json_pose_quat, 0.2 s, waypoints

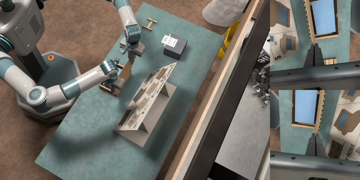R 701 -120 135, 0 5 -100, 100 -9 0, 2. L 719 83 134, -1 -5 -100, -100 9 1, 2. Base. Camera 1051 -663 1539, -16 38 -91, 92 39 1
{"right": {"position": [0.701, -0.120, 0.135], "rotation": [0.019, -0.740, -0.672, -0.018], "gripper": 0.002}, "left": {"position": [0.719, 0.083, 0.134], "rotation": [0.022, 0.673, -0.739, 0.015], "gripper": 0.002}, "base": [0.000, 0.000, 0.000]}

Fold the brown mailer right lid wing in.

{"right": {"rotation": [0.016, -0.738, -0.675, -0.019], "gripper": 0.004}, "left": {"rotation": [0.021, 0.676, -0.737, 0.016], "gripper": 0.004}}
